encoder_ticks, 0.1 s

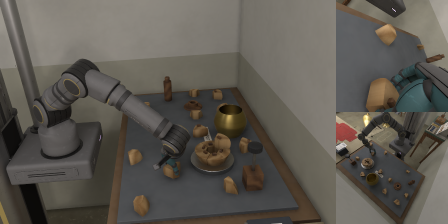R joints 47 47 20 81 19 79 -153, 453 -146 44, 22 11 -97, -36 93 2, 38, tips 12 13 104, 17 64 105, 3 64 105. Torso joints 460. Base. Camera 427 -1000 694, 2 89 -46, 100 -5 -5
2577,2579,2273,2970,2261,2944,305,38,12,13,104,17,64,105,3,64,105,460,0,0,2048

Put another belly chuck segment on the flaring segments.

2570,2545,2282,2956,2274,2974,344,23,14,24,103,17,56,104,4,59,104,460,0,0,2048
